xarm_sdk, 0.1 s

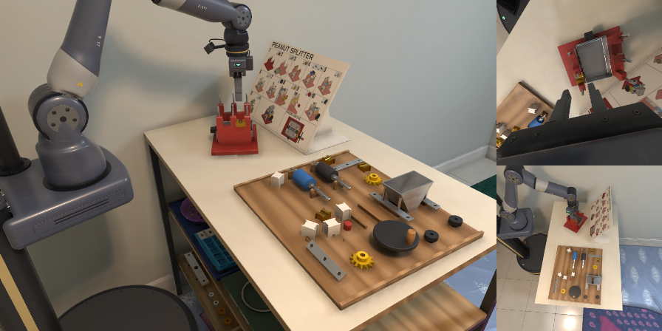R 552 -56 1032, -1 1 -100, 63 77 0, 35. Base. Camera -117 -911 1423, 54 67 -51, 76 -65 -3
arm.set_servo_cartesian([552.4, -55.5, 1031.7, -179.9, -0.6, 140.7])
arm.set_gripper_position(267)
base.move(0.0, 0.0, 0.0)

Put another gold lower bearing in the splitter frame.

arm.set_servo_cartesian([549.1, -70.7, 1028.1, -179.8, -0.6, 135.7])
arm.set_gripper_position(290)
base.move(-0.1, 0.0, 0.0)
